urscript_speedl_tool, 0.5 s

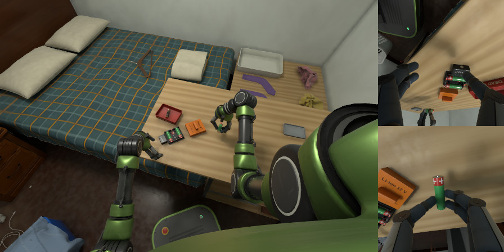R 167 784 470, -4 99 -14, 93 -1 -36, 13, tips 0 -16 145, 12 14 147, -12 14 146. L -170 791 361, 36 92 14, -43 3 90, 86, tips 0 52 145, 12 -51 147, -12 -51 146. Base. Camera 1646, 0 85 53, 100 0 0

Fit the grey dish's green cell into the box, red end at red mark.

speedl(in_tool([-0.090, -0.247, 0.013, -0.16, -0.10, -0.84]), a=5) # right
rq_move(255) # right
set_thumb([0.000, 0.000, 0.000]) # right
set_index([0.000, 0.000, 0.000]) # right
set_middle([0.000, 0.000, 0.000]) # right
speedl(in_tool([0.000, 0.000, 0.000, 0.00, 0.00, 0.00]), a=5) # left
rq_move(81) # left
set_thumb([0.000, 0.000, 0.000]) # left
set_index([0.000, 0.000, 0.000]) # left
set_middle([0.000, 0.000, 0.000]) # left
set_base([0.000, 0.000, 0.000])
